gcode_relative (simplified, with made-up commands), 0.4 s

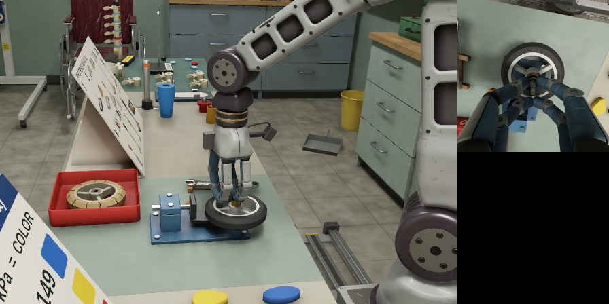R 631 -224 87, 0 0 -100, -17 99 0, 8, tips 18 -11 146, 18 12 145, -18 5 144, -18 -6 143. Camera 805 630 551, -18 -90 -39, -98 18 4

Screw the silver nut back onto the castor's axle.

G91 G1 X-4.5 Y-13.6 Z-0.2 A0.0 B-0.1 C-46.2 S0.0
M100 (index) 0.0 -1.6 -0.4
M100 (ring) 0.0 1.4 -0.3
